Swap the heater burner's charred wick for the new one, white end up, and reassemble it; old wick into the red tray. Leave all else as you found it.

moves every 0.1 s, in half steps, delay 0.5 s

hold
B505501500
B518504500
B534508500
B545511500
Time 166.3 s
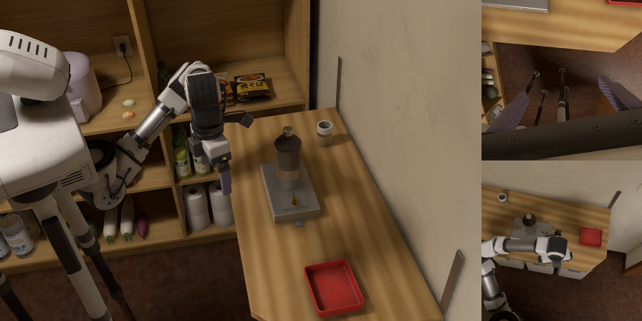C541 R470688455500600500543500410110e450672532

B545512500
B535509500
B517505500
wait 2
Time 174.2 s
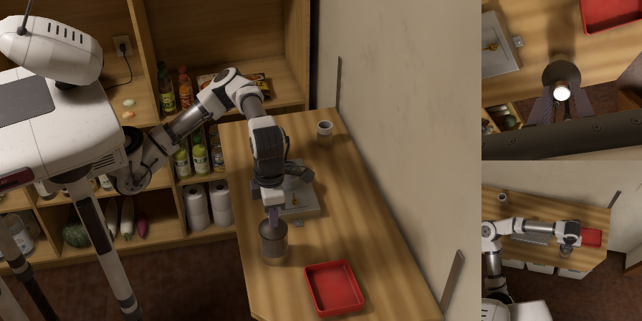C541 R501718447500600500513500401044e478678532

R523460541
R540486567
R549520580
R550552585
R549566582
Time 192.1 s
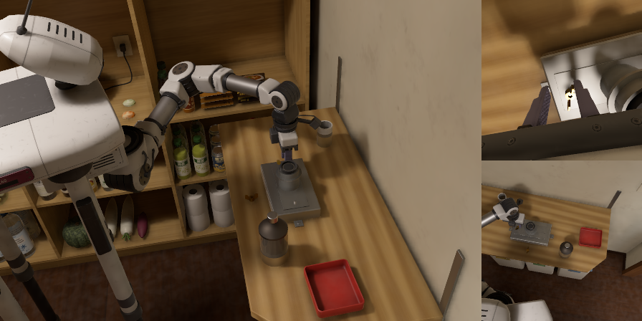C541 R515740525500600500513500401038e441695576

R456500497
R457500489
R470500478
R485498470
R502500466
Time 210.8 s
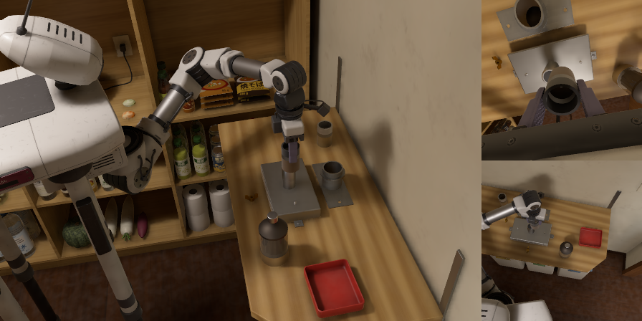C541 R516709493500600500513500401047e455675558

R519530393
R519532391
R519532391
R519532393
R518532395
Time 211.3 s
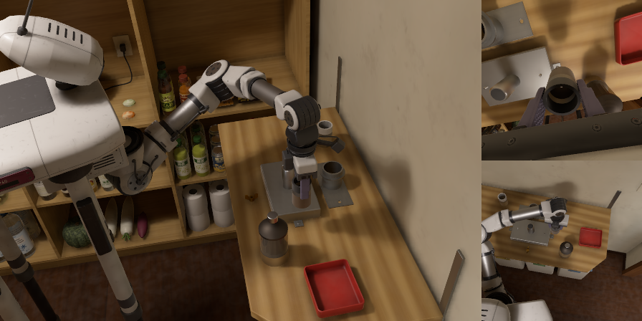C541 R521716466500600500513500401047e472677542

R518534397
R516532413
R512526435
R506514464
hold
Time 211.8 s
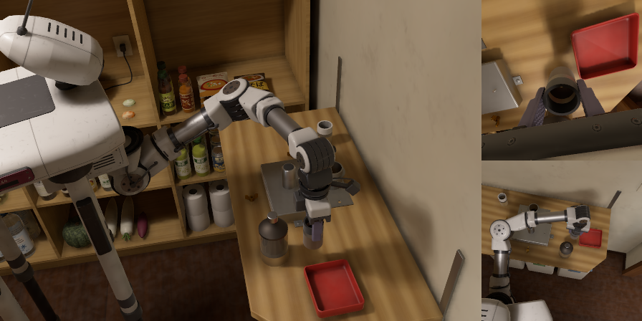C541 R525724439500600500513500401047e484680520

hold
R500500500
hold
R500510500
R500526502
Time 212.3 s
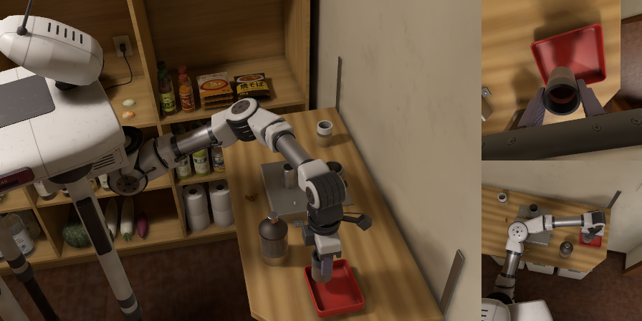C541 R528730423500600500513500401047e489684503

R500538502
R500540502
R500532500
R500524500
R500514500
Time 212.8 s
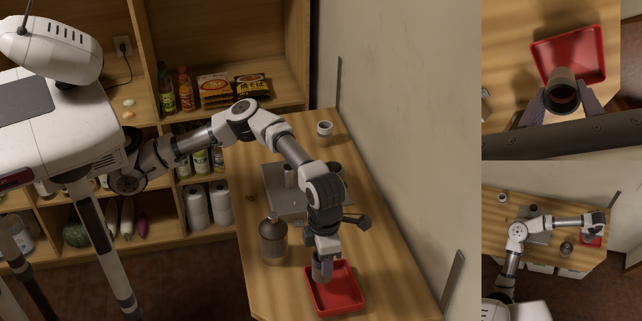C541 R528731423500600500513500401047e489685503

hold
hold
R500500500
hold
hold
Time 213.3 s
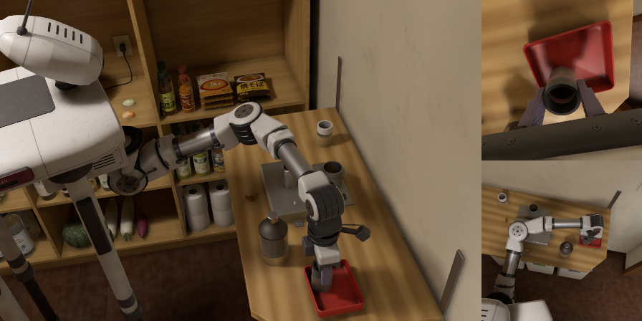C541 R528739423500600500513500401047e490688504

hold
R500500500500500500519
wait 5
R500488500
R500460500
R503434512
R505428545
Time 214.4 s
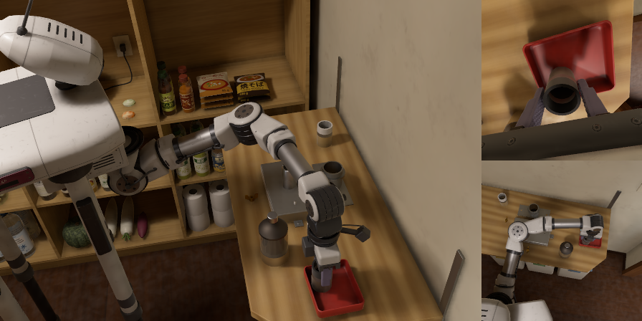C541 R528739423500600500513500401058e490689504

R511438580
R514460604
R517476615
R516488619
R516492621
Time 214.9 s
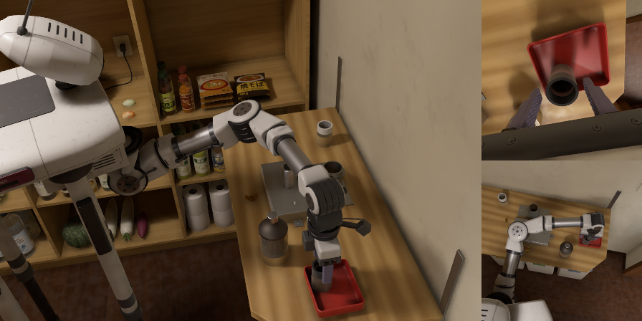C541 R528733423500600500513500401066e489686504

R516496621
R516498621500498500500
R516502621
R516502621
R516504619
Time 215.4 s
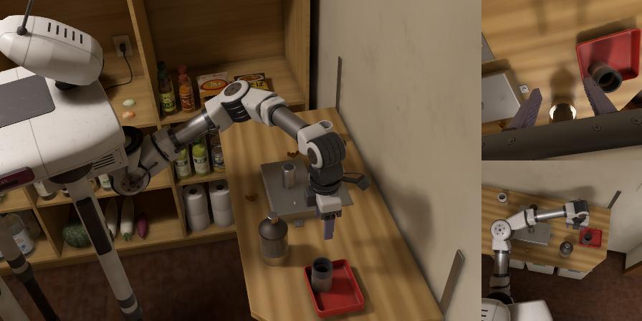C541 R531723448500600500513500401066e484682522

R516504619
R516506621
R516504621502498500500
R516506621
R516506619
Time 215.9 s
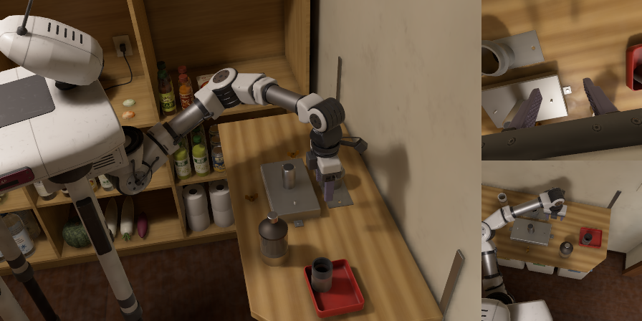C541 R536722478501600499514499401066e475684542

R516508619
R516508621
R516508621
R516510621
R516512619502498500500
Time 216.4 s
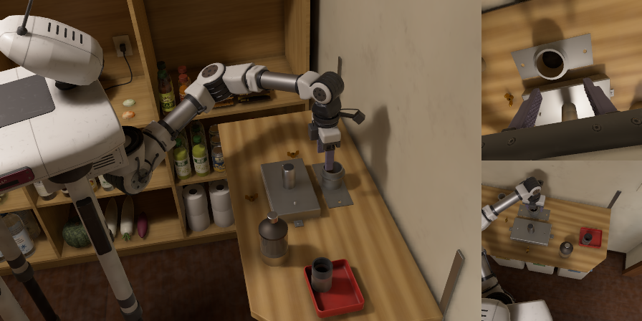C541 R540724508500600500515500401066e466687555

R513516610
R511518592
R508518565500500500500
R506510533
hold
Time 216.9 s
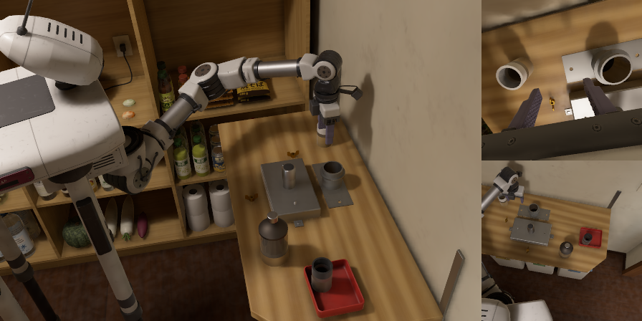C541 R544726538500600500515500401066e460690562

hold
hold
R498524500
R498546500
R498556502
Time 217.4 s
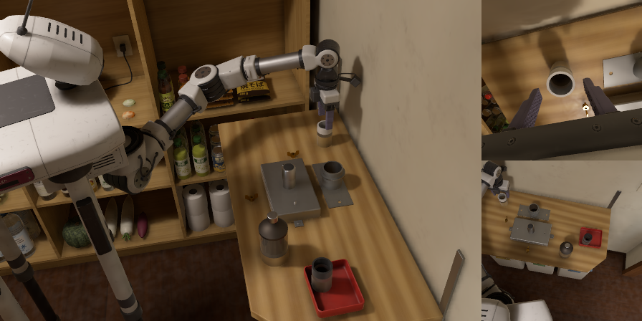C541 R547729558500600500515500401066e460693564

R500548500500500500460
R500532500500500500460
R500514500500500500460
R500502500500500500460
R500500500500500500460
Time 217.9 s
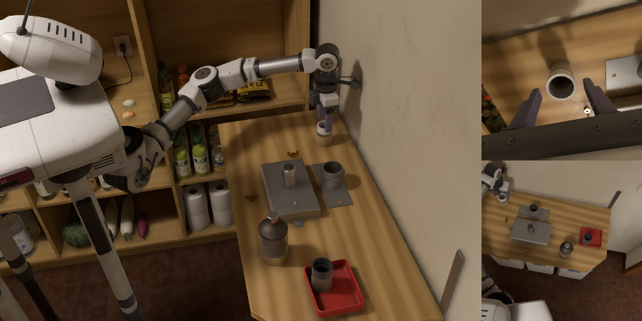C541 R546734558500600500515500401066e459695565

R500500500500500500490
R500500500500500500490
R500500500500500500490
hold
hold
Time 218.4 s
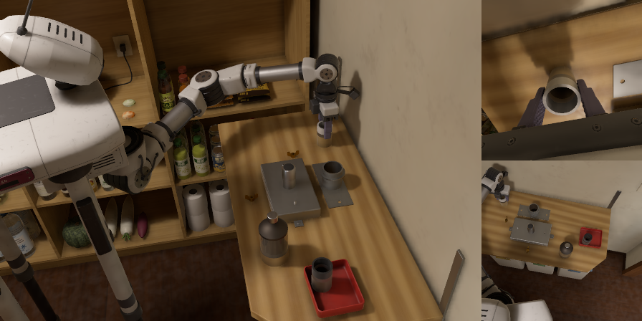C541 R546740558500600500515500401047e458698566

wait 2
R500494500
R498484496
R488462478
R477442457
R463434437
R455438422
R452444414
R450446412
R448450409498502502500
R448452409e487464492
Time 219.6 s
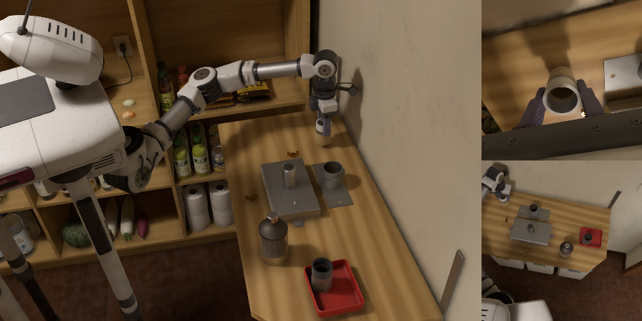C541 R544734554500600500515500401047e457694566

R448454409
R449456407
R447460405500502500500
R447470407
R453492420
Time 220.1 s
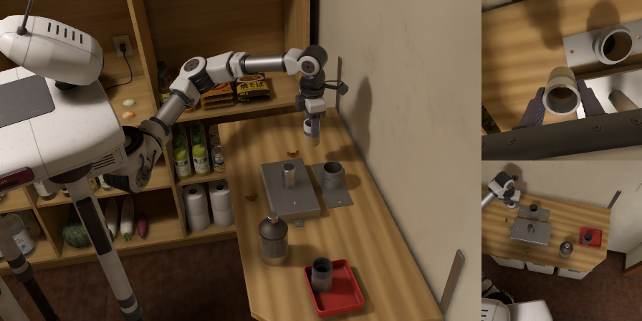C541 R532720534500600500515500401047e452686567

R465512437
R480522463498500502500
R494520485
R500512500
R500506502
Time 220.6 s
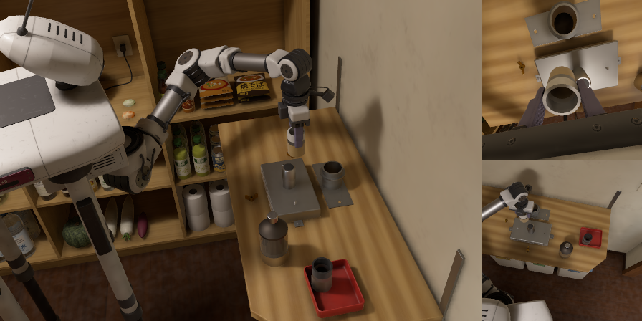C541 R519710511500600501514501401047e451678563

hold
R500500500
hold
R502506500
R500516500
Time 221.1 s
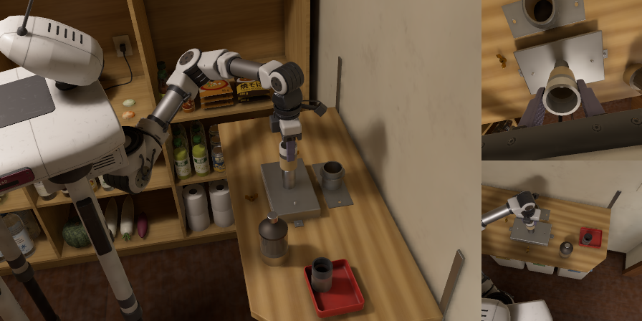C541 R514713502500600500514500401047e452678563

R500528500
R500538500
R500546500
R500552500
R500554500e499518510
R500552500
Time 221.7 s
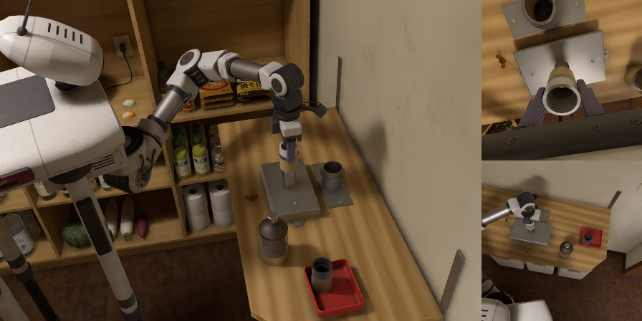C541 R514715502500600500514500401047e452679563

R500548500
R500540500
R500528500
R500516500
hold
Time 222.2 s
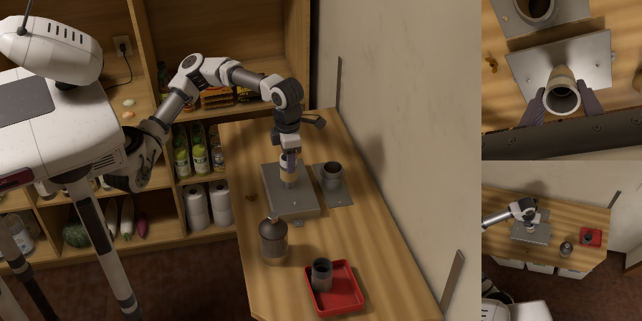C541 R514725502500600500514500401047e452683565

hold
R500506500
R500504500500500500519
R500502500
hold
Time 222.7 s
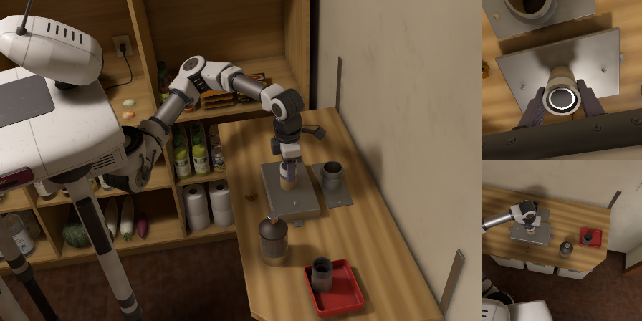C541 R514732502500600500514500401047e453686566

hold
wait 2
R500494500
R500468500
R506438501500500500510
R531434508
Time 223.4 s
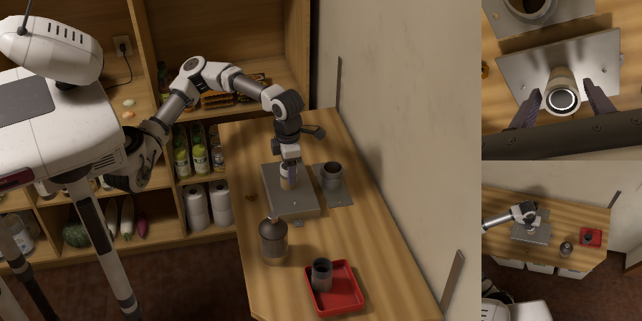C541 R514732502500600500514500401066e453686566

R559454513
R584492520
R596520521
R598538522
R592544521
R577544517
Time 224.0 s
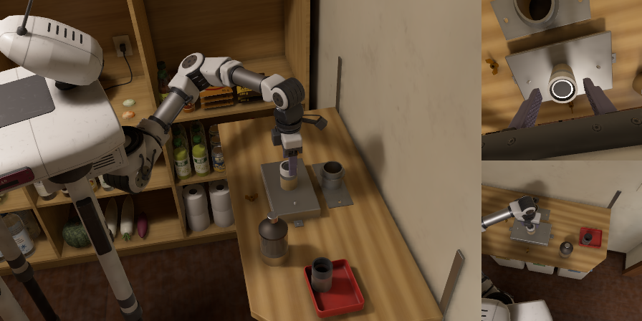C541 R516723503500600500514500401066e453682564

R557538513
R532524506
hold
hold
hold
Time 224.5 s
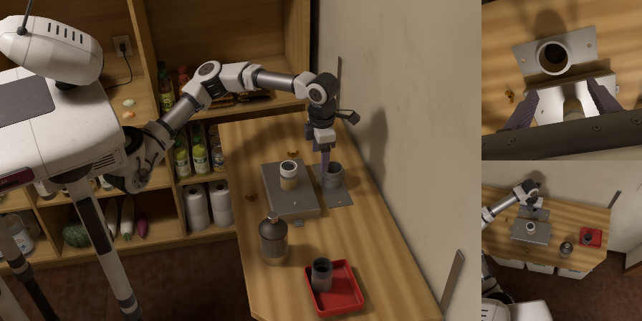C541 R538726508499600500514500401076e465686556

R500524504
R497546506500500498460
R497544506500500500460
R500518502500500500460
R500502498
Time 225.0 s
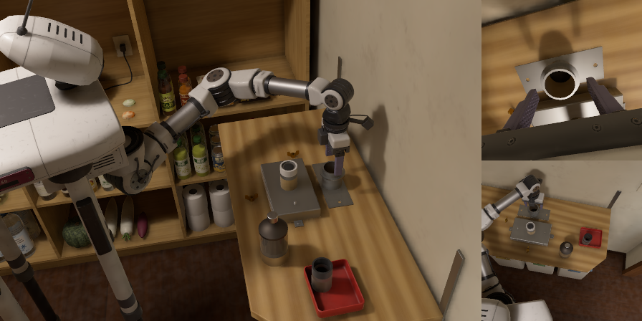C541 R546731509500600500514500401076e470689553

hold
R500500500500500500460
R500500500500500500490
R500500500500500500490
R500500500500500500490
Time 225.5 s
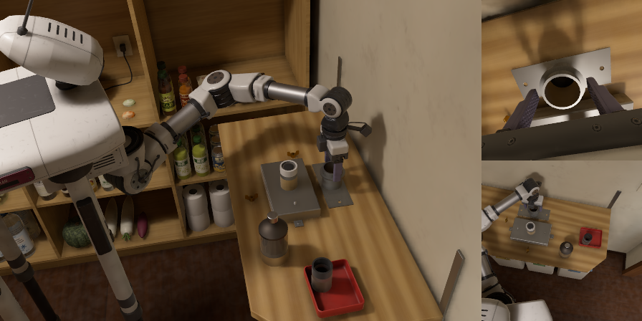C541 R546738510500600500514500401075e469693555

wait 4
R500494500
R498480500
R496446500
R492414497
R479394493
R463394490
R439406487
R421422483e451452518
